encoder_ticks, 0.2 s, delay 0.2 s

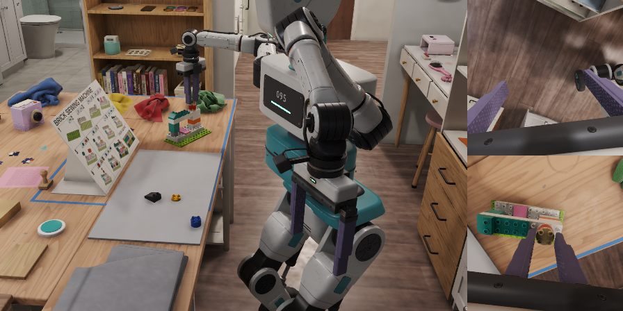R joints 90 123 -86 85 90 -93 27, 124 -715 149, 1 -1 -100, -91 -42 0, 32. L joints 143 -10 118 103 40 71 110, 355 471 287, 0 0 -100, 0 -100 0, 128. Torso joints 303. Base. Camera 838 1064 861, -41 -79 -45, -89 45 1
3068,3444,1067,3010,3069,990,2357,32,3672,1931,3385,3215,2498,2858,3297,128,303,0,0,2048

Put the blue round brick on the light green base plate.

3066,3453,1100,3057,3072,958,2393,43,3672,1931,3385,3215,2498,2858,3297,128,303,0,0,2048
